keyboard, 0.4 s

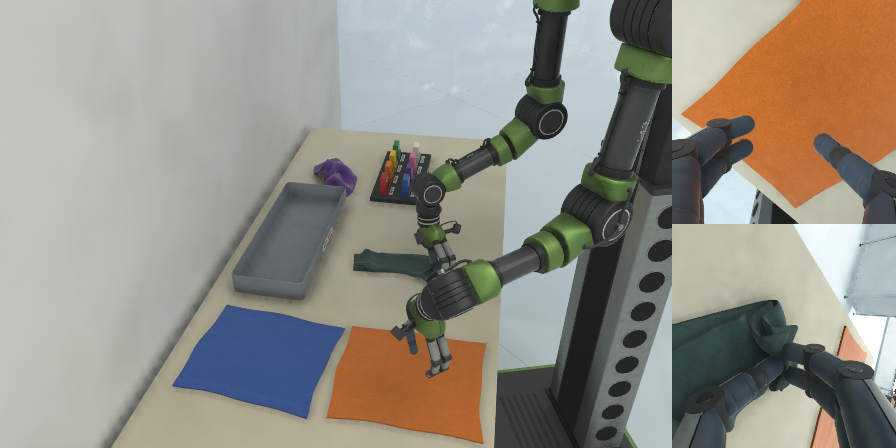R 250 1045 1308, 28 67 -68, 26 -74 -62, 0, tips 0 -9 144, 12 7 146, -12 6 146. L 144 963 937, 0 100 0, -51 0 86, 52, tips 0 35 145, 12 -34 147, -12 -34 147. Base. Camera 1080, -2 55 83, 100 4 0

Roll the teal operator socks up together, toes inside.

R> r1 i2 j1 z22 thumb 0 -8 2 index 0 9 1 middle 0 8 1 L> x1
